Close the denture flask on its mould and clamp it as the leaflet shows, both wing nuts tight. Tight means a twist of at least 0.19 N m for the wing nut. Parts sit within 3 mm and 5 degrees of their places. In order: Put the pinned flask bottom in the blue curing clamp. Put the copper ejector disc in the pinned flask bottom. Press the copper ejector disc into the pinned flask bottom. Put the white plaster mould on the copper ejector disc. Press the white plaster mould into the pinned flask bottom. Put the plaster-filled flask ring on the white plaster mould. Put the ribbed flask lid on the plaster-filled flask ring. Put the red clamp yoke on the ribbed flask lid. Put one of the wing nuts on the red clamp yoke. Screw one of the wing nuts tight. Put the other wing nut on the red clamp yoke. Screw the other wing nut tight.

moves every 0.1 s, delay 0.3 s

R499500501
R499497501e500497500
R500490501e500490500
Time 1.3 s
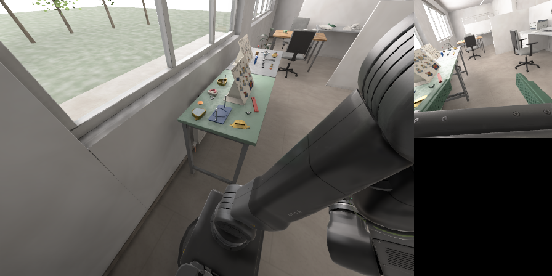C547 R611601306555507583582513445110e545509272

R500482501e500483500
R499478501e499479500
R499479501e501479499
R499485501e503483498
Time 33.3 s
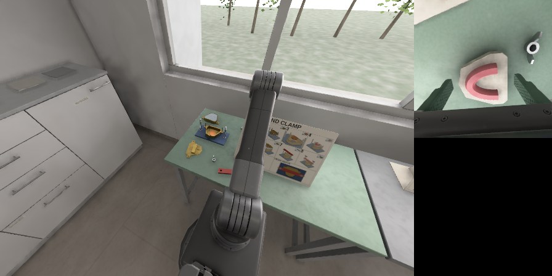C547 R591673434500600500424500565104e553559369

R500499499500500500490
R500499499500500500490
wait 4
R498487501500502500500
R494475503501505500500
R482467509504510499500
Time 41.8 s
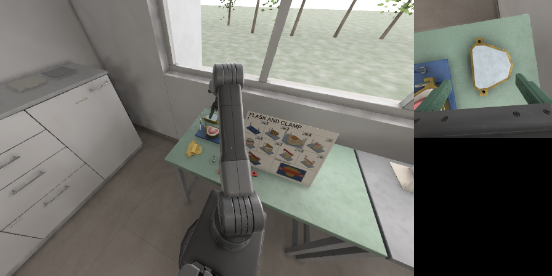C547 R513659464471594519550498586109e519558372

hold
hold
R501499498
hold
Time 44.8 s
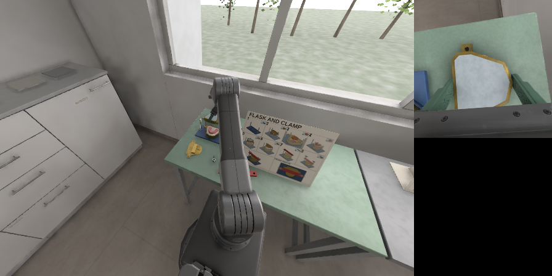C547 R511672467466593516544500590095e519569378

R502469483500463500500
R501472481500461501500
R501474480500461501500
R500477479500461500500
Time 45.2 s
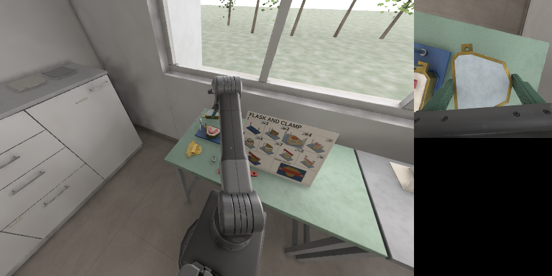C547 R511660463463593501504500600095e521568378

R499479479500460500500
R499481478499460500500
R499482478499461500500
R498483478500461500500
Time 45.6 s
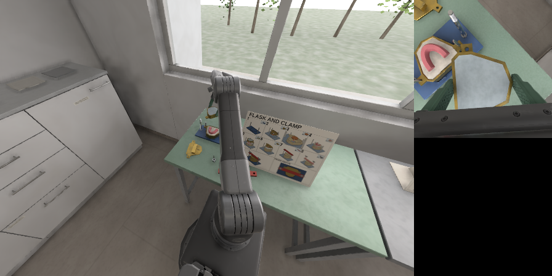C547 R511650454470593478442500581095e519568378

R499484477500461500500
R498486477499461500500
R498488477499461500500
R498489477500460500500
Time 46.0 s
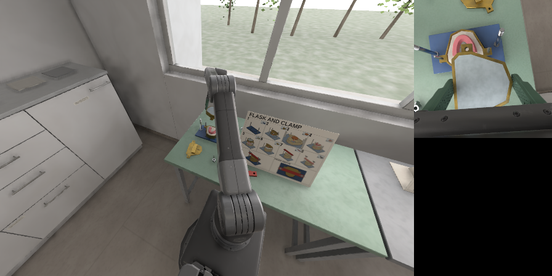C547 R511645446484593466410500543095e515566376

R498490476500460500500
R498492475500461500500
R498496475499461500500
R500501474500461499500
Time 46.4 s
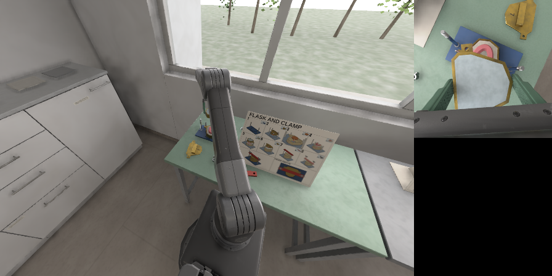C547 R510640436508593464402500478095e506556369

R502507475500462499500
R504514480500464500500
R504520486500469500500
R503521492500480500500
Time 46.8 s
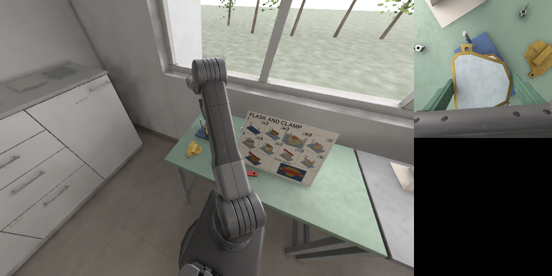C547 R510642426527593474430501428095e501545359

R501517495500491500500
R500509498
hold
hold
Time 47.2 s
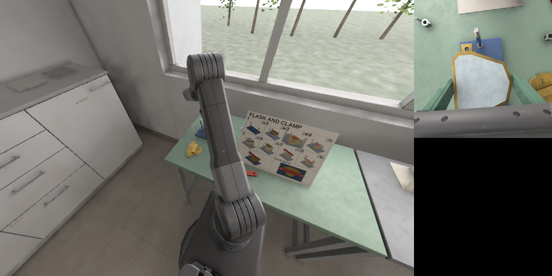C547 R511651422534593484456500410095e499543357

R501497498
R501498498
R501500498
R501502498
R501503499
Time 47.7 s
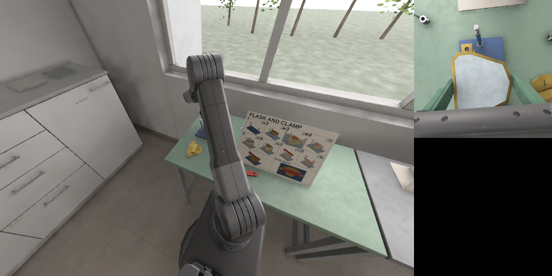C547 R511652422534593484456500410095e499543358

R501503499
R500503499
R500503498
R500503498
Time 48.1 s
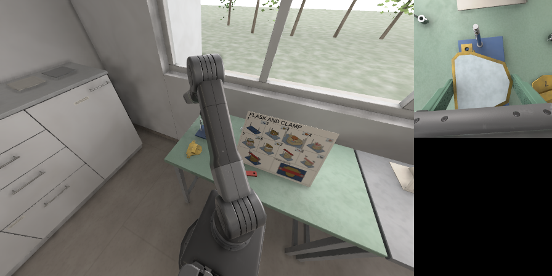C547 R511654422534593484456500410095e499544358

R501504498
R501504498
R501503498
R501503498500500499500
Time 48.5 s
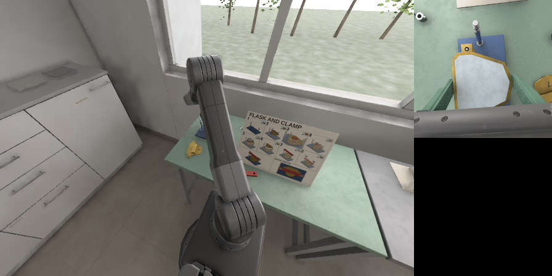C547 R511657422534593484457500410095e499545359

R501503498
R500504498
R500504499
R501503499
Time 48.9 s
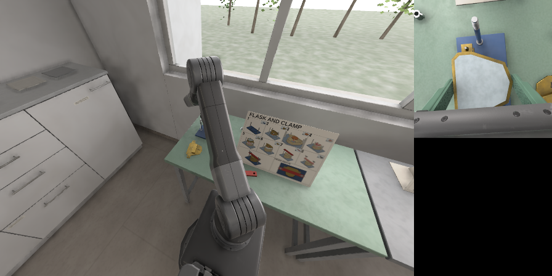C547 R511659422534593484457501410095e499546360

R501503499
R500503498
R500503498
R500503499
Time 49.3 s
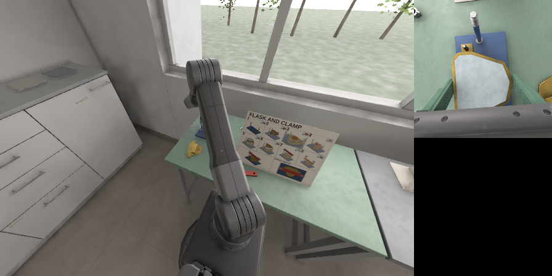C547 R511662422534593484457500410095e498548361

hold
R501499499
hold
hold
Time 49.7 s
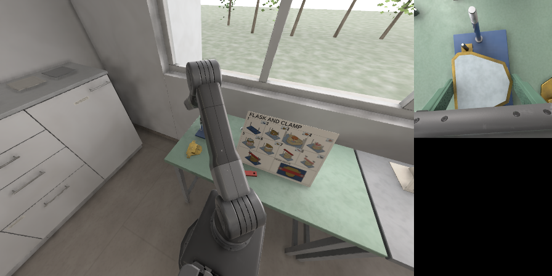C547 R511664422534592484457500410095e498549362

R500497499
hold
hold
hold
R500497499500500500514
R501499499
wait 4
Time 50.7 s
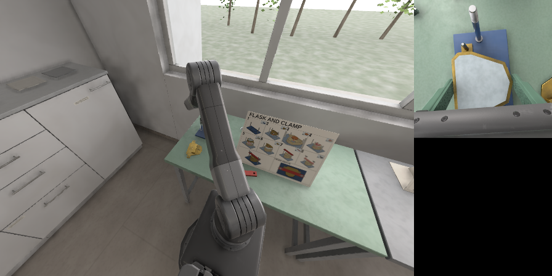C547 R511664422534592484457500410098e498549362

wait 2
R500488498
R498478496501499502500
R489475487506497512500
R479479476511494523493
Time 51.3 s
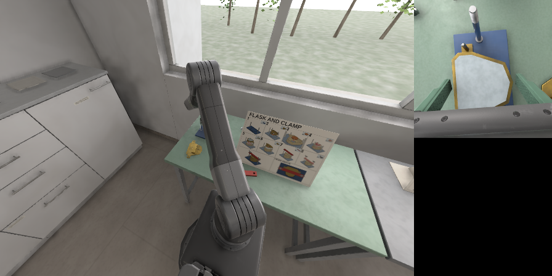C547 R511662422535592484457500410109e498549362

R473487465514492529500
R469496459514491531484
R466503456510491530500
R464508455506490528487
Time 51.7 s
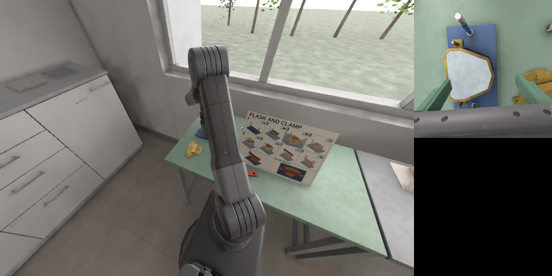C547 R503654414508600499464502407109e503532347

R462516460504491525500
R464521467503493521500
R474522480502496515500
R485519490501498509500
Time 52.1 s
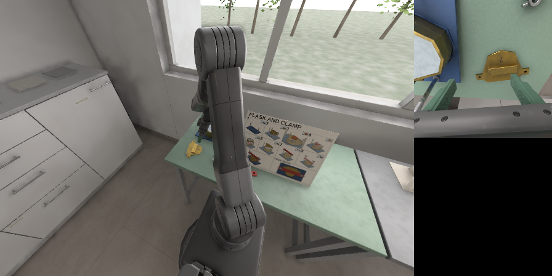C547 R488658396468594509476501403092e507525339

R493512496501499504500
hold
hold
hold
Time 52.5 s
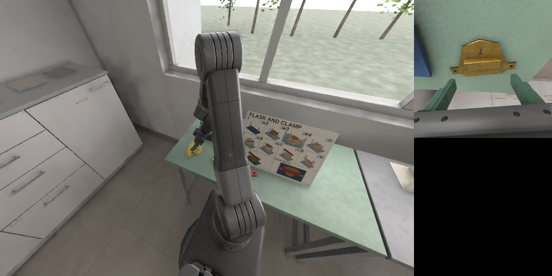C547 R480666390454588510480500402092e507529344

R501509499499500500500
R502519500
R502522500
R501519499
R501511498
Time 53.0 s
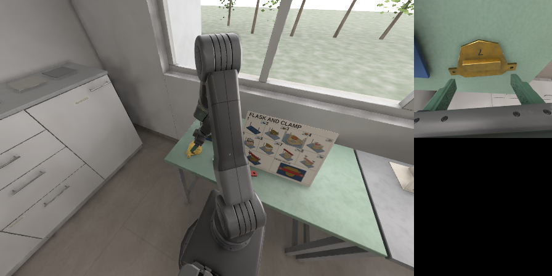C547 R480669391454588509480500402092e506532348

hold
hold
R500499499500500500460
R500499499500500500460
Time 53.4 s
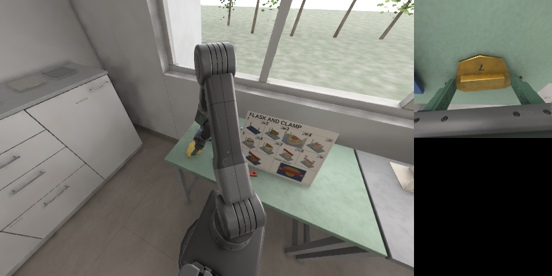C547 R480676390454588509480500402092e506535351

R500499499500500500460
R501499499500500500460
R501499499500500501490
R501499499500500501490
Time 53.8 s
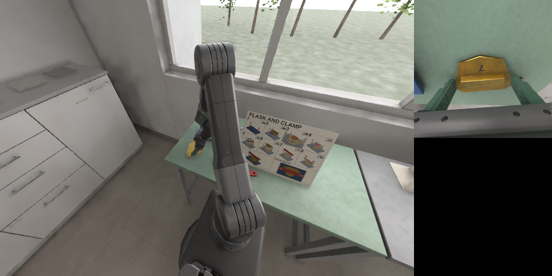C547 R480675391454588509480500402075e506535352

R501499499500500500490
hold
R500499499
hold
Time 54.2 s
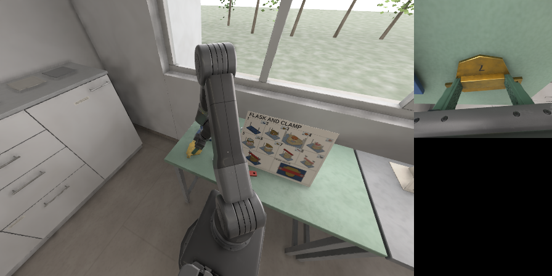C547 R480675391454588509480500402072e506535352

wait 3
R500488500500504500500
R500475503500509500500
R499464509500517501500
R500458516500525501500
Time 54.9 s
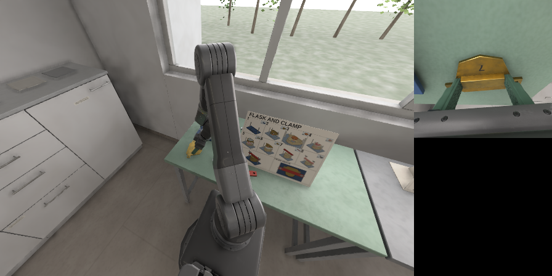C547 R480675391454588509480500402072e506534350

R501459520500529500500
R504464520501529500500
R507471518501527500500
R511474516500525500500
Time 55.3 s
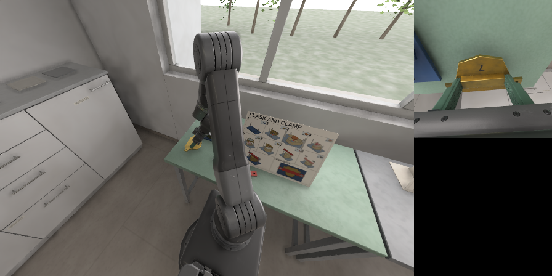C547 R480660396459588522452499412072e506524337

R513477515500523500500
R514480513501522500500
R516483511501521500500
R517483510501521500500
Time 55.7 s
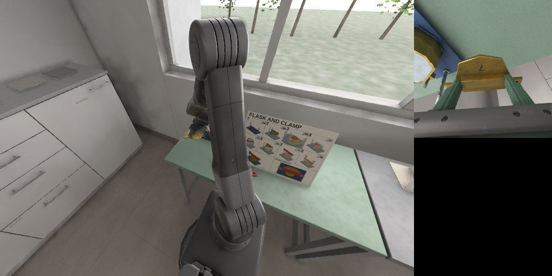C547 R484649404471589536422499437072e506520329

R520484510501521500500
R522486510501521500500
R526488511501523500500
R530489513500526500500
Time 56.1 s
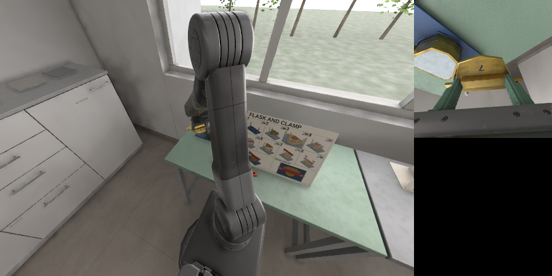C547 R490642409483589543406500465072e507518325

R534496518500530500500
R536505522501532500500
R526521522501530500500
R515532518500526500500
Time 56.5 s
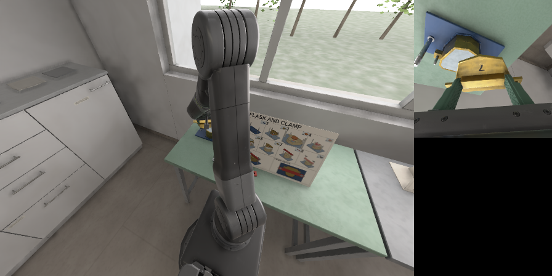C547 R502638415500589546400500501072e508519327

R505532510500516499500
R502525502500506499500
R501512498501501500500
R502503498
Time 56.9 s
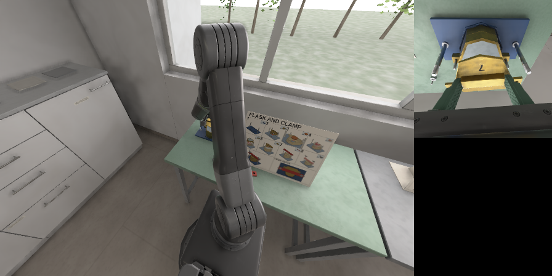C547 R511648423519589542409500541072e506527341

hold
hold
R500498499
R500500499
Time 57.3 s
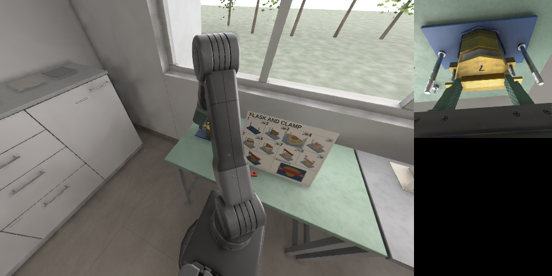C547 R511653424520588542410500543072e505529344

R500502499501501500500
R501504499
R501504498
R501503498
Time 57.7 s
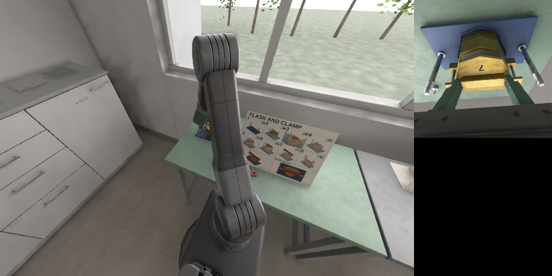C547 R511654424520588542410500543072e505529344

R500503498
R500503499
R500503499
R500501499
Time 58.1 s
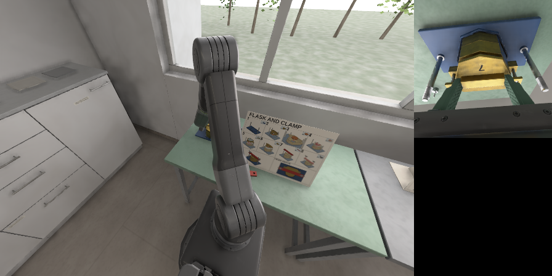C547 R511657424520588543410499544072e505531346

hold
hold
R500498499
hold
hold
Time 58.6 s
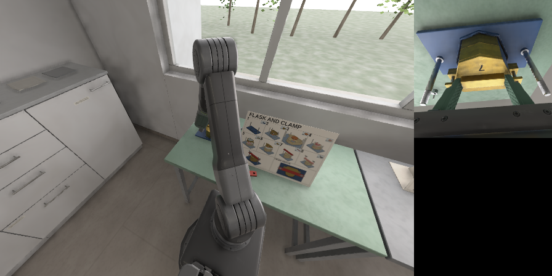C547 R511658424520588543410500544072e505532347

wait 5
R501499499500500500512
hold
hold
hold
hold
R500499498
hold
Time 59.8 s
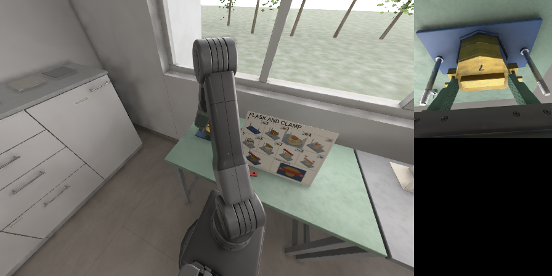C547 R511658424520588543410500544084e505532347

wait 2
R501490498500499499500
R501480495499497498500
R501474482496490496500
R502474467493482494500
R505481457492475495500
R509489453492471496493
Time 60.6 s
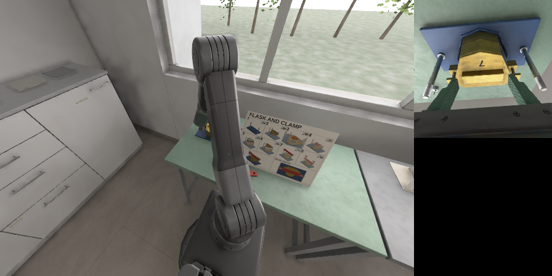C547 R511653422521588542409502540084e506527341

R512495454495469496500
R515499456497468496486
R518502458498468494500
R520503459498468491478
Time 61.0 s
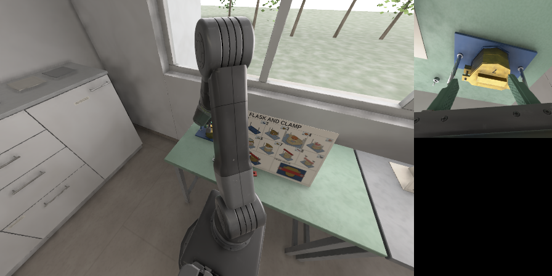C547 R513646405512591539401512503084e511518326

R522505459495469486500
R523507460493471482472
R523509462489474480500
R524510464486476478497
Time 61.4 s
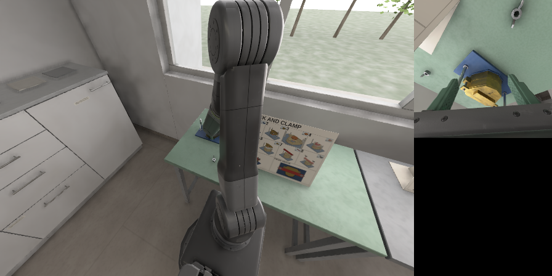C547 R521646387503592539413521456083e516514317

R524511465482478477500
R524512464480480477500
R523515464477481479500
R523518464476482481500
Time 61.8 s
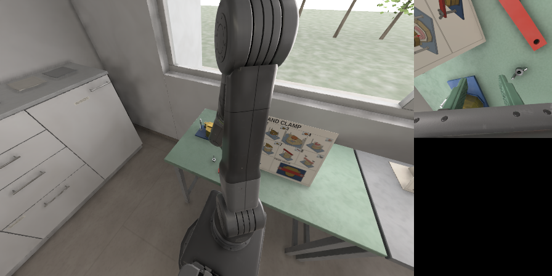C547 R531650371519595526445532423052e517513317

R520522466478483484500
R516525470481486488500
R510524480487491494500
R505521490494496498500
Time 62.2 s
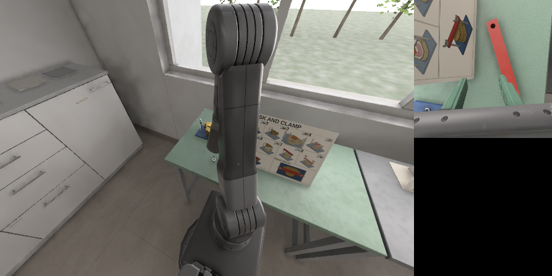C547 R540657356543590504478515404052e512519329

R502512495
R501504498500500500500
hold
hold
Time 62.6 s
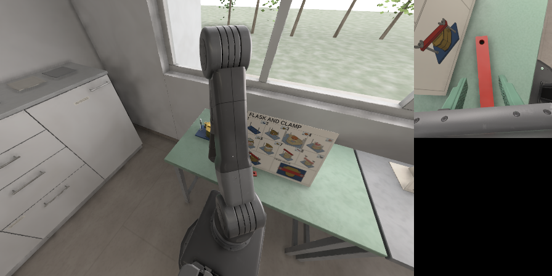C547 R544667348550586495490500400052e510527342

hold
R500509499
R499518499
R499521500500500501500
R500518500
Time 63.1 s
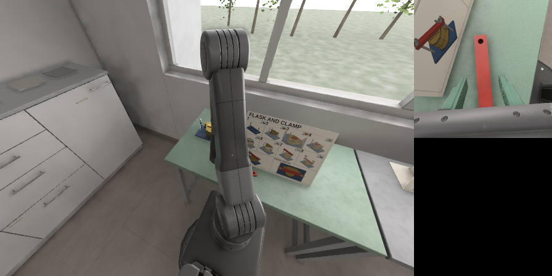C547 R544668349550586495490500400052e510528344

R500510499
R500503498
hold
R500500499500500500460
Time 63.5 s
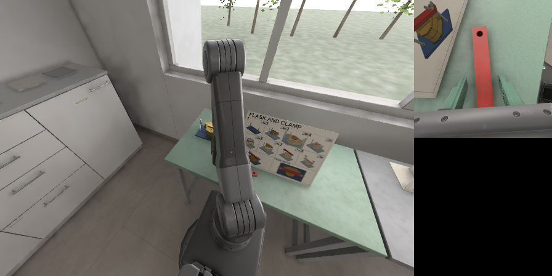C547 R544676348550587495490500401052e512535352

R500500500500500500460
R501499500500500500460
R501499499500500500460
R500500499500500500472
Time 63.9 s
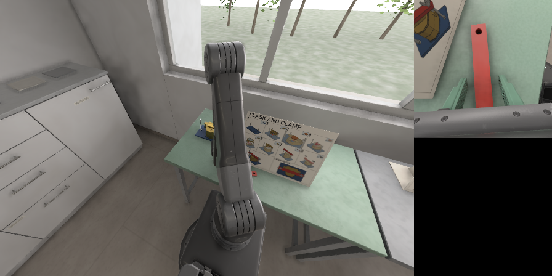C547 R543676348550587495490500400052e512535353

hold
hold
hold
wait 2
R500488500
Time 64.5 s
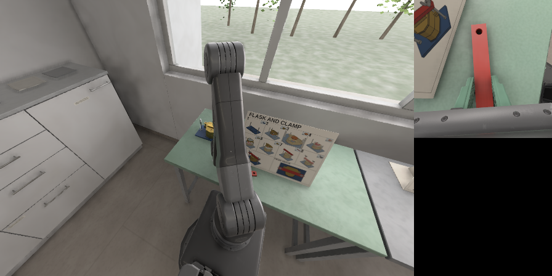C547 R544676348550587495490500400028e512535353

R499477501500501500500
R494467504501502499500
R487461509500503499500
R478458517500504500500
R471459525500505500500
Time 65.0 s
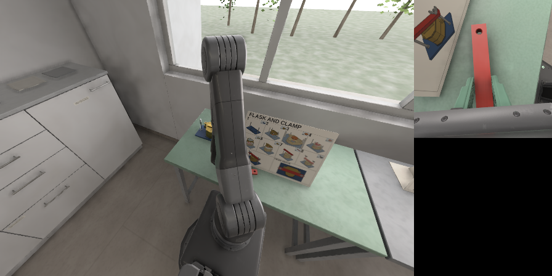C547 R543668349549587495489500401028e509527342

R468463532500505500500
R467468537500506500500
R468473542500506499500
R469477546500506499500
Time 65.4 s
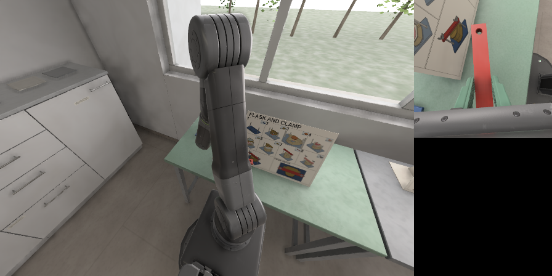C547 R532652360549587491482500402028e505518325

R472481549500507500500
R476484551500507500500
R480487554500507500500
R484490555501506500500
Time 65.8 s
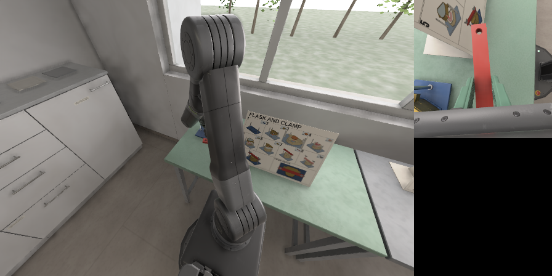C547 R518642379548587486472500404028e502521329

R489495556501506500500
R493499556501506500500
R498504554500505500500
R502509547500504499500
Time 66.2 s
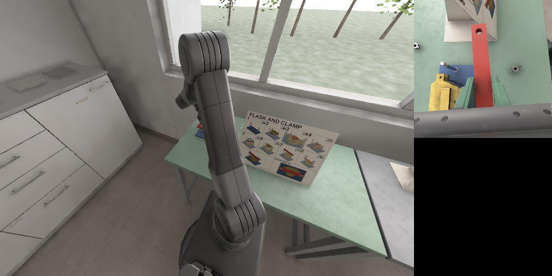C547 R511638399546587482464499407028e499527339

R503514530
R502515513
R502508503
hold
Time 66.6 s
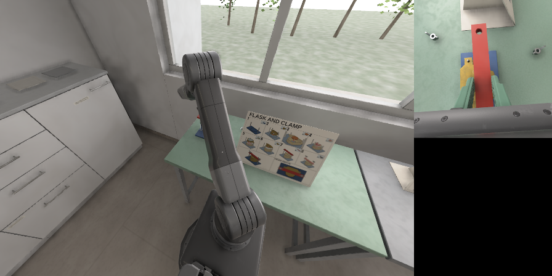C547 R511643422545586477457499410028e497544357

hold
hold
R500499498
R499501498
